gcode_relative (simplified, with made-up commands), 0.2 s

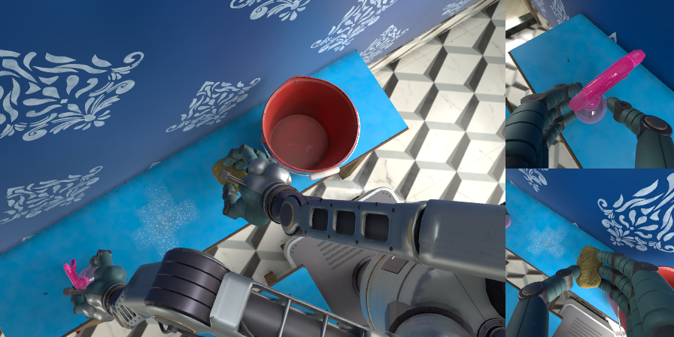R 587 304 921, 48 18 -86, 54 -83 13, 40, tips 0 -36 233, 37 28 235, 0 33 235, -37 31 235. L 570 852 676, 39 46 -80, 77 -64 0, 73, tips 0 52 232, 37 -28 234, 0 -49 234, -37 -44 234. Camera 454 344 1996, 12 -8 -99, -51 -86 1

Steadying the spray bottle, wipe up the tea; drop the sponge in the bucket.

T1 G91 G1 X4.4 Y-40.8 Z23.7 A0.2 B0.3 C-1.8 S25.3
T2 G91 G1 X-0.1 Y0.0 Z0.0 A0.0 B0.0 C0.0 S58.0
